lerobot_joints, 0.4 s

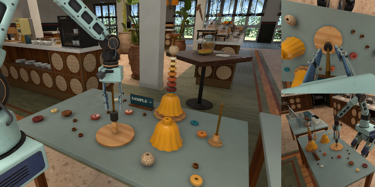R joints -25 33 -36 111 27 45 131, 483 -30 166, 0 0 -100, -39 92 0, 52. Torso joints 332. Base. Camera -106 -493 524, 81 44 -38, 48 -88 0
{"j1.pos": -25.2, "j2.pos": 32.9, "j3.pos": -36.0, "j4.pos": 111.1, "j5.pos": 26.9, "j6.pos": 44.6, "j7.pos": 130.8, "grip.pos": 38, "t1.pos": 331.6, "forward.pos": 0.0, "left.pos": 0.0, "turn_left.pos": 0.0}

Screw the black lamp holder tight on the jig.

{"j1.pos": -15.6, "j2.pos": 30.1, "j3.pos": -23.8, "j4.pos": 111.3, "j5.pos": 17.5, "j6.pos": 42.0, "j7.pos": 87.8, "grip.pos": 38, "t1.pos": 331.6, "forward.pos": 0.0, "left.pos": 0.1, "turn_left.pos": 0.0}
